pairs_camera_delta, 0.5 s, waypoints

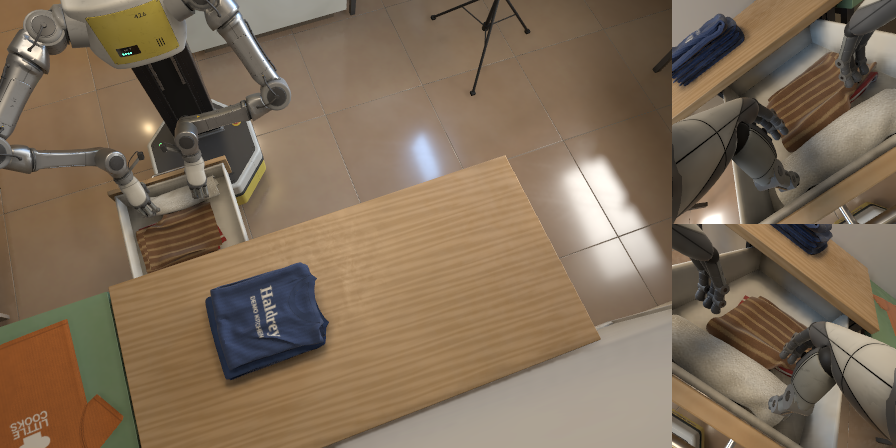R -680 -87 1817, 3 15 99, 41 90 -15, 63, tips 12 11 134, 25 90 135, 6 90 135, -11 90 131. L -520 -144 1838, -14 21 97, -25 -95 17, 63, tips 12 -12 134, 25 -90 135, 7 -90 135, -11 -91 131. Base. Camera 2459, 0 -33 -94

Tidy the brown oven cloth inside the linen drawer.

R: position x=+0 y=-3 z=-10 rotation rx=-0.1 ry=+0.0 rz=+0.0 grip=+1 thumb thumb_x=+0 thumb_y=+0 thumb_z=+0 index index_x=+0 index_y=+0 index_z=+0 middle middle_x=+0 middle_y=+0 middle_z=+0 ring ring_x=+0 ring_y=+0 ring_z=+0 | L: position x=+0 y=-2 z=-10 rotation rx=-0.4 ry=+0.1 rz=+0.0 grip=+1 thumb thumb_x=+0 thumb_y=+0 thumb_z=+0 index index_x=+0 index_y=+0 index_z=+0 middle middle_x=+0 middle_y=+0 middle_z=+0 ring ring_x=+0 ring_y=+0 ring_z=+0 | base forward=+0 left=+0 turn_left=+0.0
